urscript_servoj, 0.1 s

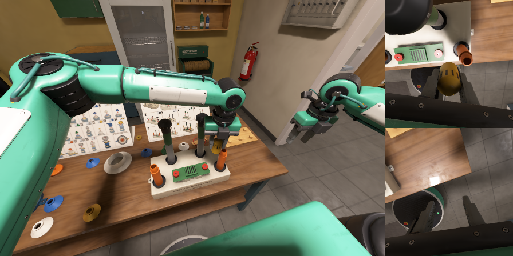R joints 96 100 -81 127 -82 103 -142, 353 -499 251, 1 0 -100, -17 -98 0, 50. L joints 109 -9 -96 91 109 -82 82, 414 -196 243, 0 2 -100, -27 -96 -2, 35. Torso joints 548. Base. Head -15 42. Camera 134 -25 616, 72 -19 -67, -26 -97 0
servoj([1.6832, 1.7412, -1.4126, 2.2174, -1.4326, 1.7917, -2.4774]) # right
rq_move(138) # right
servoj([1.9050, -0.1531, -1.6771, 1.5955, 1.9014, -1.4254, 1.4260]) # left
rq_move(174) # left
set_torso([0.548])
set_base([0.000, 0.000, 0.0000])
set_head([-0.2621, 0.7335])

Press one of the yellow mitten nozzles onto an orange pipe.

servoj([1.6852, 1.7395, -1.4099, 2.2177, -1.4297, 1.7949, -2.4751]) # right
servoj([1.8925, -0.2394, -1.6870, 1.4793, 1.8966, -1.4194, 1.4058]) # left
rq_move(199) # left
set_torso([0.547])
set_base([0.000, 0.000, -0.0001])
